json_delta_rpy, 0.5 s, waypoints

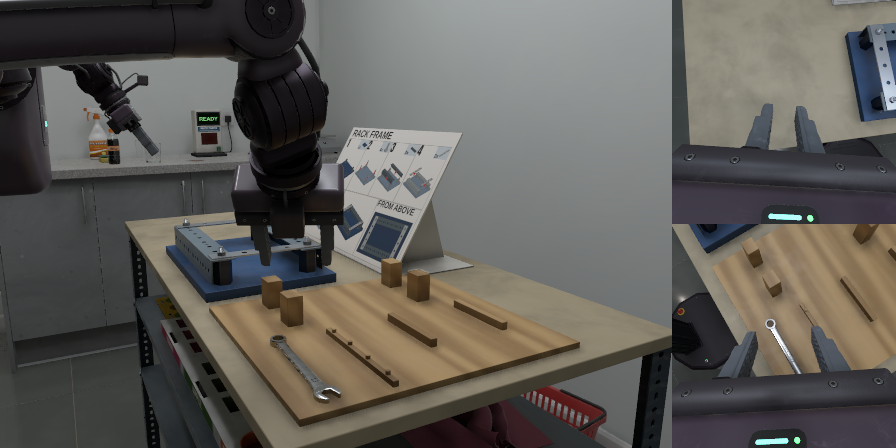R 385 -426 146, 27 52 -81, 89 -46 0, 60. L 361 428 216, 56 -11 -82, -20 -98 0, 24. Base. Camera 148 -998 309, 44 87 -20, 89 -45 -1

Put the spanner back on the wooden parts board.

{"done": true}
